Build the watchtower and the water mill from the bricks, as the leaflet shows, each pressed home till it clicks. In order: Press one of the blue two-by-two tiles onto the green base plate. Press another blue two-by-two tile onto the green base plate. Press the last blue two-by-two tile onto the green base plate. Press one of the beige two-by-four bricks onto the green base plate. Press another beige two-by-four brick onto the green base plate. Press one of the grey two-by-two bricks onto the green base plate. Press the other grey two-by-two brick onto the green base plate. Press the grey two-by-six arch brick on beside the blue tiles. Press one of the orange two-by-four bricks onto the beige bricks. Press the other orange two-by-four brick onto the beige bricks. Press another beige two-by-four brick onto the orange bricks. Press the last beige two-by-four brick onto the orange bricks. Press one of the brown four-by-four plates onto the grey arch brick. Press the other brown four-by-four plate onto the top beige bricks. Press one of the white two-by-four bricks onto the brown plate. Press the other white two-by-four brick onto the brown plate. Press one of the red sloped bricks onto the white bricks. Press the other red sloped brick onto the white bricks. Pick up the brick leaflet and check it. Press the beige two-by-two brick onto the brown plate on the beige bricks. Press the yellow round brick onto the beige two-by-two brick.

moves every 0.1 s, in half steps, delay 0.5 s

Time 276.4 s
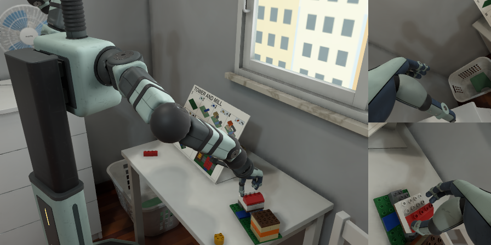C526 R550670475501600500569500573044t513513605i520571605m505567605r492534556e492578421 L380581624500600499433499426081t513510603i518411604m503410605r489410602e401501574

R502498499500448500500t500501500i500498500m500499500r500499500
R504498499500448500500t500504500i500497500m500497500r500500499
R504498499500450500500t499497501i500501500m500502500r500500501
R502498499500452500500i500501500
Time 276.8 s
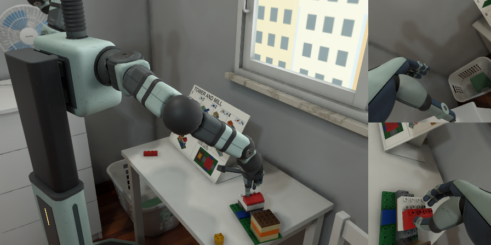C526 R551670475501600500535500594030t513517605i520561605m505560605r492534556e500575426 L380581624500600499433499426081t513510603i518411604m503410605r489410602e401501574

R502500499500460500500m500502500
R502498499497472499500
R499498498497484499500
R498498501500494500500
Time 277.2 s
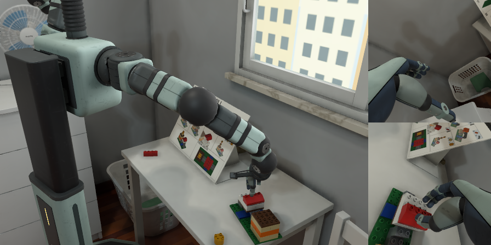C526 R552670475500600500497500600024t513521604i520558605m505557605r492534555e509574434 L380581625500600499433499426081t513510603i518411604m503410605r489410602e401501575

hold
hold
hold
hold
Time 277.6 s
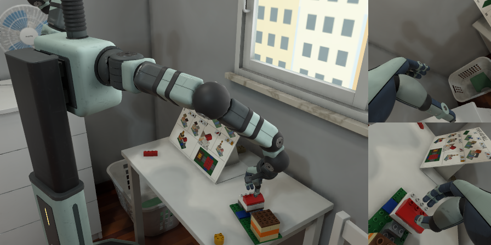C526 R553670475501600499471501596027t513520604i520559605m505559605r492534556e514574440 L380581625500600499433499426081t513510603i518411604m503410605r489410602e401501574

hold
R497496499
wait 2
R497508499501500502500
R496518495
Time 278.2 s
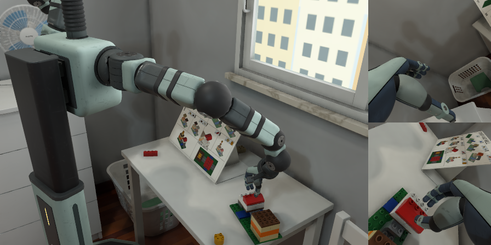C526 R553670475500600499470501595027t513520604i520559605m505559605r492534556e515574440 L380581625500600499433499426081t513510603i518411604m503410605r489410602e401501574

R494518495501500502500
R496514499
R497510499
R497506499
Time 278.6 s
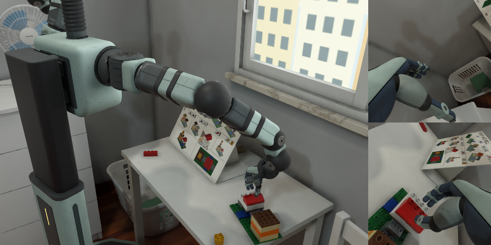C526 R553670474500600500470500595027t513520604i520559605m505559605r492534556e515574440 L380581624500600499433499426081t513510603i518411604m503410605r489410602e401501574

R498502501
hold
hold
R497502499502500499500i500499500m500499500
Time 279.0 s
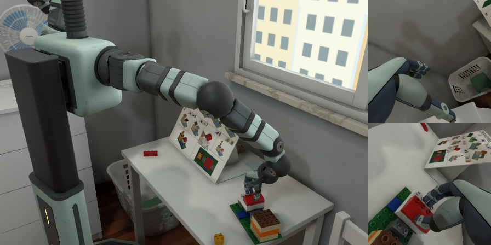C526 R553674474499600500470500595027t513520604i520559605m505559605r492534556e516575442 L380581625500600499433499426081t513510603i518411604m503410605r489410602e401501574

R497504499504500501500i500495500m500496500
R497508499507500502500t501508498i500497499m500497499r500500499
R497510499509500503500r500500498
R500514500509500503500
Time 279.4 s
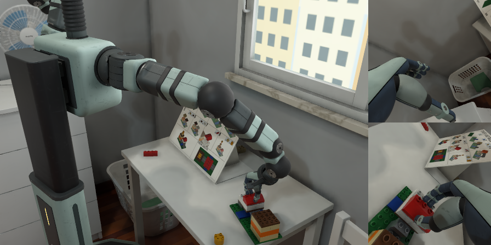C526 R553675474499600500470500595027t513520604i520559605m505559605r492534556e517575443 L380581625500600499433499426081t513510603i518411604m503410605r489410602e401501574

R498514501510500505500r500500498
R494512502t500506500
R493512504503498501500
hold
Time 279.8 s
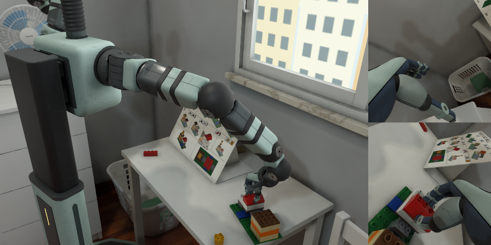C526 R553676474498600505470495595023t513521604i520557605m505557604r492534555e517576444 L380581625500600499433499426081t513510603i518411604m503410605r489410602e401501574

hold
R496500508493500498500
R496488508484500497500
R494476508486500496500
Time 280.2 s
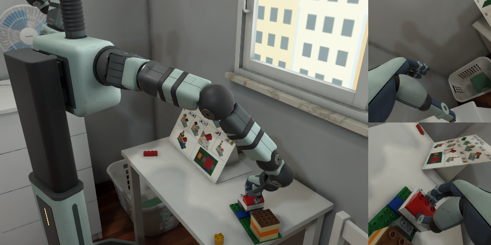C526 R553676473497600509470491595024t513523603i520559605m505559605r492534553e518578445 L379581625500600499433499426081t513510603i518411604m503410605r489410602e401501575

R492466500t500505499i500497500r500501499
R497468490500498500500m500498500r500501498
R503482476t500493501i500503501m500502501r500500502
R506494477m500503501r500499503
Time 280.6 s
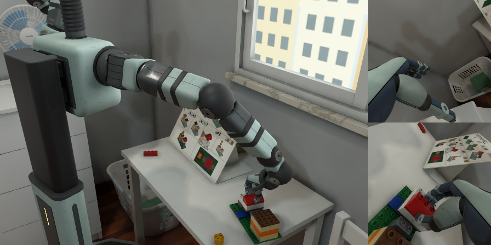C526 R554675474498600503470497595022t513523604i520558605m505558605r492534553e517576444 L380581624500600499433499426081t513510603i518411604m503410605r489410602e401501574

hold
R499498498499500498500i500501500
R496498501
hold
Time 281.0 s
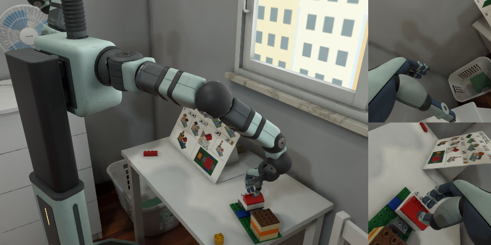C526 R554670472499600500470500595017t513527603i520556605m505556604r492535552e515574441 L380581624500600499433499426081t513510603i518411604m503410605r489410602e401501574

Rt500499500
hold
hold
R498502501
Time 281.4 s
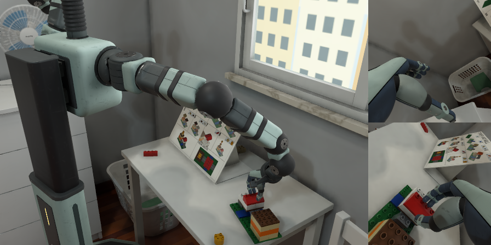C526 R554670470500600500470500595026t513520604i520559605m505559605r492534555e515574440 L380581625500600499433499426081t513510603i518411604m503410605r489410602e401501575

R498504501
R498508501
R498512501
R497514499
R499518496
